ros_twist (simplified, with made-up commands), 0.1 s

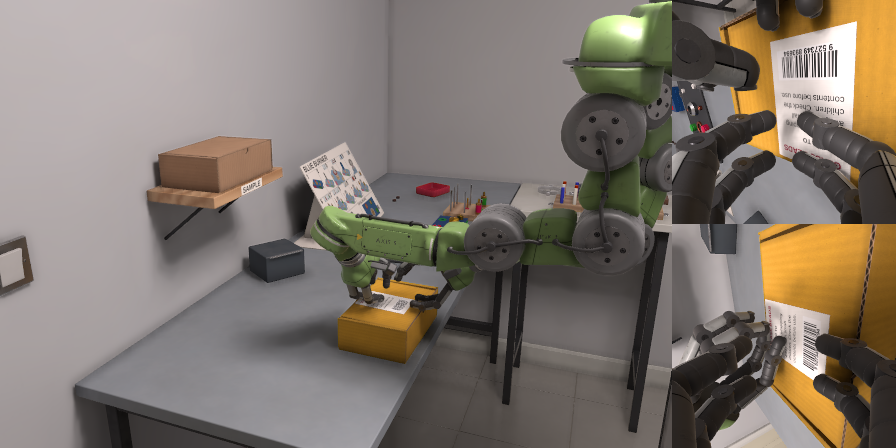R 448 64 980, 83 11 -54, -54 -5 -84, 48, tips 18 -32 147, 18 33 146, -18 32 147, -18 -32 147. L 529 69 963, -1 -67 -74, 5 74 -67, 16, tips 18 18 148, 18 -14 146, -18 -14 146, -18 15 147. Base. Camera -42 1178 1525, 49 -81 -31, -86 -51 -2

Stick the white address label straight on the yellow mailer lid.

right_twist: {linear: {x: 0.000, y: 0.000, z: 0.000}, angular: {x: 0.00, y: 0.00, z: 0.00}}
right_gripper: {position: 0.048}
right_thumb: {thumb_x: 0.000, thumb_y: 0.000, thumb_z: 0.000}
right_index: {index_x: 0.000, index_y: 0.000, index_z: 0.000}
right_middle: {middle_x: 0.000, middle_y: 0.000, middle_z: 0.000}
right_ring: {ring_x: 0.000, ring_y: 0.000, ring_z: 0.000}
left_twist: {linear: {x: 0.000, y: 0.000, z: 0.000}, angular: {x: 0.00, y: 0.00, z: 0.00}}
left_gripper: {position: 0.013}
left_thumb: {thumb_x: 0.000, thumb_y: 0.000, thumb_z: 0.000}
left_index: {index_x: 0.000, index_y: 0.000, index_z: 0.000}
left_middle: {middle_x: 0.000, middle_y: 0.000, middle_z: 0.000}
left_ring: {ring_x: 0.000, ring_y: 0.000, ring_z: 0.000}
cmd_vel: {linear: {x: 0.000, y: 0.000}, angular: {z: 0.00}}
